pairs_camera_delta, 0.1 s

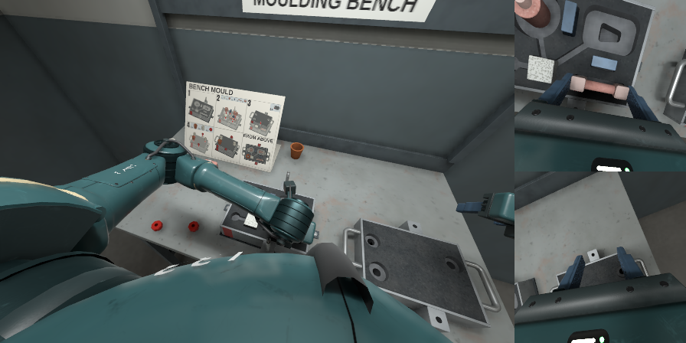R 502 95 410, 26 17 95, 89 34 -30, 58. L 81 163 510, 10 38 92, 95 24 -21, 93. Base. Camera 582, 0 -67 -74

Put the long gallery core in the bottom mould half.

L: position x=+1 y=+4 z=+3 rotation rx=-0.3 ry=+0.0 rz=+0.0 grip=-9 | base forward=+0 left=+0 turn_left=+0.0
